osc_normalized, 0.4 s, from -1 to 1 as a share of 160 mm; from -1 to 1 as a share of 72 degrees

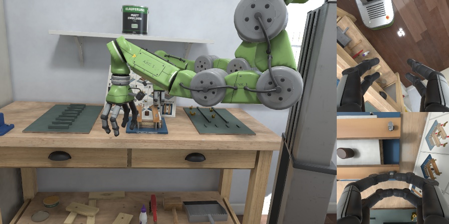R 533 -440 963, -1 0 -100, 39 -92 0, 9, tips 18 -14 131, 18 11 131, -18 6 130, -18 -6 130. L 482 127 1024, 0 -1 -100, 25 97 -1, 60, tips 18 38 147, 18 -38 147, -18 -38 146, -18 38 146. Base. Camera 107 893 1323, 26 -93 -27, -96 -28 6

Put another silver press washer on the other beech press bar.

[0.000, 0.000, -0.028, 0.000, 0.000, 0.000, 1.00, 0.000, 0.000, 0.000, 0.000, 0.000, 0.000, 0.000, 0.000, 0.000, 0.000, 0.000, 0.000, 0.000, 0.000, 0.000, 0.000, 0.000, 0.000, 0.05, 0.000, 0.000, 0.000, 0.000, 0.000, 0.000, 0.000, 0.000, 0.000, 0.000, 0.000, 0.000, 0.000, 0.000, 0.000]
